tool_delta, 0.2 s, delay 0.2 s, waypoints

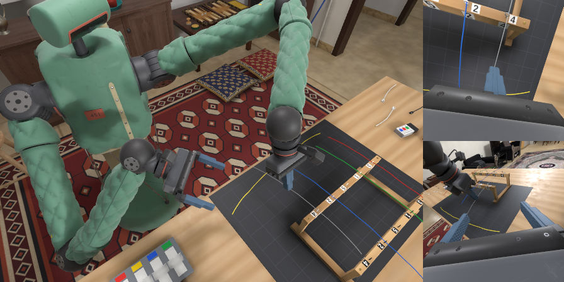R 3 550 318, 92 31 -23, -24 0 -97, 110. L 215 625 360, 20 94 -27, -80 0 -60, 0. Camera 1586, -1 76 65, 100 1 0

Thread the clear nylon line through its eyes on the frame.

R500500500501501499500 L504499500500500500500
